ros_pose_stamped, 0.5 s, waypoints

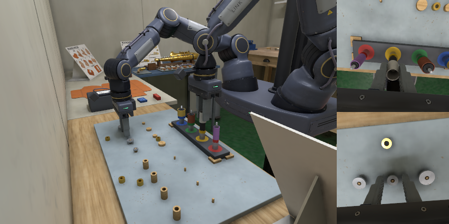R 616 -112 835, 0 0 -100, 0 -100 0, 34. L 403 67 916, 0 0 -100, 0 -100 0, 21. Base. Camera 756 577 1174, -39 -85 -37, -90 43 -3
right_pose: {position: {x: 0.6163, y: -0.1124, z: 0.8345}, orientation: {x: 1.000, y: -0.001, z: -0.001, w: 0.000}}
right_gripper: {position: 0.0339}
left_pose: {position: {x: 0.4033, y: 0.0669, z: 0.9162}, orientation: {x: -1.000, y: -0.002, z: 0.001, w: 0.001}}
left_gripper: {position: 0.0210}
base: {forward: 0.0000, left: 0.0000, turn_left: 0.000}

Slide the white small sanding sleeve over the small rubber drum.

right_pose: {position: {x: 0.6164, y: -0.1122, z: 0.8345}, orientation: {x: 1.000, y: 0.000, z: 0.000, w: -0.001}}
left_pose: {position: {x: 0.4035, y: 0.0670, z: 0.8879}, orientation: {x: -1.000, y: -0.006, z: -0.001, w: -0.002}}
left_gripper: {position: 0.0179}
base: {forward: 0.0000, left: -0.0006, turn_left: 0.000}
